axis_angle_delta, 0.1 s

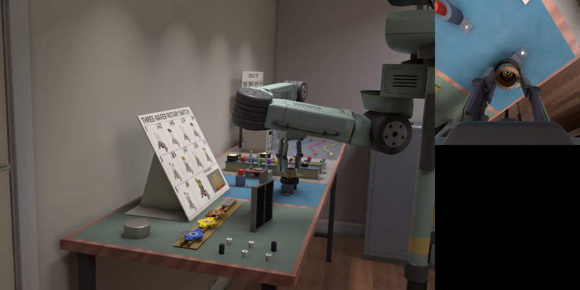R 533 -155 839, 0 0 -100, -56 -83 0, 49. Base. Camera 35 1279 1141, 47 -87 -16, -88 -48 2

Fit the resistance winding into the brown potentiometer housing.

position: 0.0 0.0 -0.1; rotation: -0.21 0.29 0.93 0.1; gripper: 4.0
base: 0.0 0.0 0.0
